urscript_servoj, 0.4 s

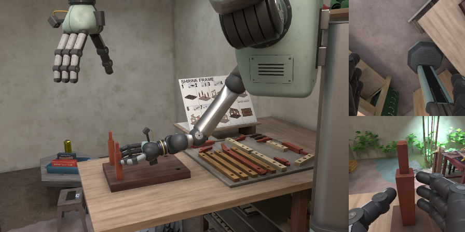R joints 42 34 -101 77 36 5 150, 612 -30 112, 71 69 -15, 70 -72 1, 29, tips 0 -24 145, 23 22 147, 0 22 147, -23 22 147. L joints -15 138 28 121 -66 41 -121, 429 316 485, 0 0 -100, 0 -100 0, 126, tips 0 76 145, 23 -74 147, 0 -74 147, -23 -74 147. Torso joints 927. Base. Camera -80 901 559, 43 -87 -24, -90 -44 -3
servoj([0.7395, 0.5919, -1.7647, 1.3405, 0.6327, 0.0820, 2.6107]) # right
rq_move(197) # right
set_thumb([0.000, -0.024, 0.145]) # right
set_index([0.023, 0.022, 0.147]) # right
set_middle([0.000, 0.022, 0.147]) # right
set_ring([-0.023, 0.022, 0.147]) # right
servoj([-0.2606, 2.4028, 0.4920, 2.1166, -1.1598, 0.7103, -2.1168]) # left
rq_move(0) # left
set_thumb([0.000, 0.076, 0.145]) # left
set_index([0.023, -0.074, 0.147]) # left
set_middle([0.000, -0.074, 0.147]) # left
set_ring([-0.023, -0.074, 0.147]) # left
set_torso([0.927])
set_base([0.000, 0.000, 0.0000])

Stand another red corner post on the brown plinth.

servoj([0.7578, 0.6955, -1.8033, 1.4776, 0.6461, 0.0476, 2.5766]) # right
rq_move(186) # right
set_thumb([0.000, -0.026, 0.145]) # right
set_index([0.023, 0.024, 0.146]) # right
set_middle([0.000, 0.025, 0.147]) # right
set_ring([-0.023, 0.025, 0.147]) # right
servoj([-0.2601, 2.4023, 0.4923, 2.1176, -1.1597, 0.7100, -2.1159]) # left
set_base([0.000, 0.000, 0.0005])
